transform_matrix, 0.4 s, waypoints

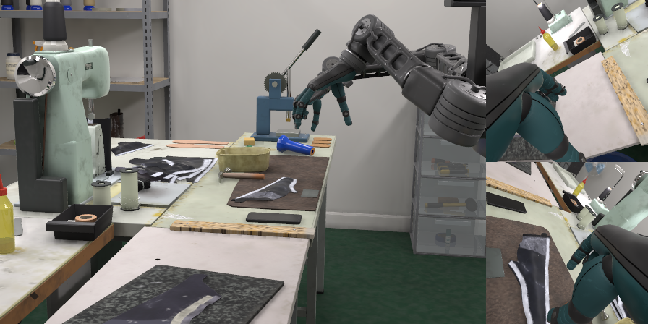R 480 -512 188, 14 11 -98, 75 64 18, 40, tips 15 10 125, 15 85 125, 6 44 74, -10 40 66. L 503 139 309, 0 0 -100, -100 0 0, 96, tips 15 12 123, 21 -106 124, 4 -106 125, -13 -107 122. Base. Camera 699 1745 560, -1 -98 -21, -100 1 1
right matrix: -0.645 0.752 0.135 0.480 0.764 0.635 0.111 -0.512 -0.003 0.175 -0.985 0.188; gripper: 0.040; thumb: 0.015 0.010 0.125; index: 0.015 0.085 0.125; middle: 0.006 0.044 0.074; ring: -0.010 0.040 0.066
left matrix: 0.000 -1.000 0.000 0.503 -1.000 0.000 0.000 0.139 0.000 0.000 -1.000 0.309; gripper: 0.096; thumb: 0.015 0.012 0.123; index: 0.021 -0.106 0.124; middle: 0.004 -0.106 0.125; ring: -0.013 -0.107 0.122
base: 0.000 0.000 0.000

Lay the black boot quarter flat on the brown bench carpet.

done
